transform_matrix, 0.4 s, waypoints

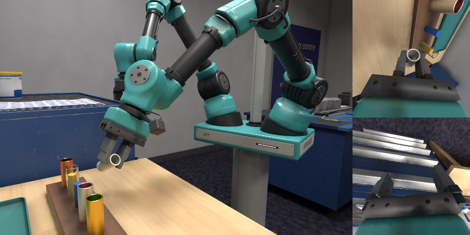R 500 -307 150, 0 0 -100, -8 100 0, 94. L 812 13 81, 51 -8 -86, 81 -29 51, 24. Camera 1110 440 257, -76 -63 -17, -64 77 1
right matrix: -0.997 -0.075 0.000 0.500 -0.075 0.997 0.000 -0.307 0.000 0.000 -1.000 0.150; gripper: 0.094
left matrix: 0.286 0.814 0.506 0.812 0.955 -0.287 -0.077 0.013 0.083 0.506 -0.859 0.081; gripper: 0.024

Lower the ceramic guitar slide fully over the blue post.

left matrix: 0.486 0.597 0.639 0.847 0.773 -0.635 0.005 0.029 0.408 0.491 -0.769 0.098; gripper: 0.014
